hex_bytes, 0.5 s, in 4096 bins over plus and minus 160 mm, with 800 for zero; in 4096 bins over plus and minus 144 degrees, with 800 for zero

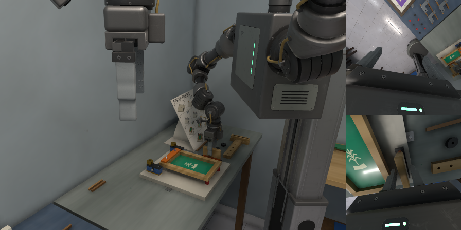R 199 629 1174, 0 100 0, 51 0 86, 36. L -55 116 378, 0 100 0, -2 0 100, 110. Base. Camera 703, 1 36 93, 100 -2 0

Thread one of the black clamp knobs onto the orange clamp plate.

8037FD771800800800AB5800800800800800800000800800800
